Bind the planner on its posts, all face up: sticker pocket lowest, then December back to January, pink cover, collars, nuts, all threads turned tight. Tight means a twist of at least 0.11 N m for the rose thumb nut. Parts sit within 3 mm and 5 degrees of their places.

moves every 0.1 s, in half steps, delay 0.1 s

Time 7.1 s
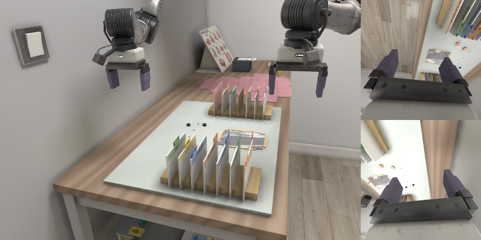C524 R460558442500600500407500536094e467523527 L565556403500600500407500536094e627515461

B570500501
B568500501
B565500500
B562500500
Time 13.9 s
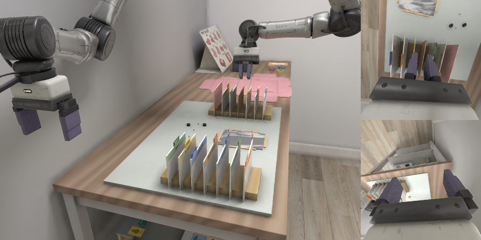C524 R433558374500600500407500536094e439523454 L561573510482587454407500536018e641521494

L505510547490500503500
L502508528493500504500
L503506512
hold
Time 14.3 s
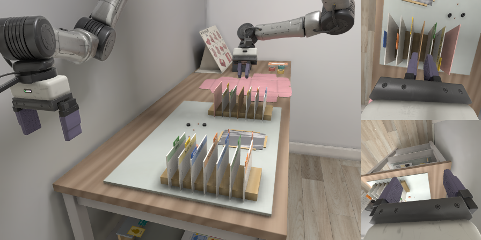C524 R433558374500600500407500536094e439523454 L562576522479582447407500536018e637520500

L500502500
hold
hold
L500502500
L500520500
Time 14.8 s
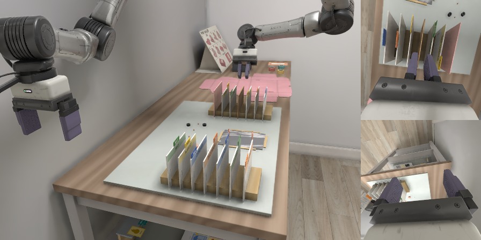C524 R433558373500600500407500536094e439523454 L563576522479582447407500536018e637520500

L500540500
L500558500
L500568500
L500556500
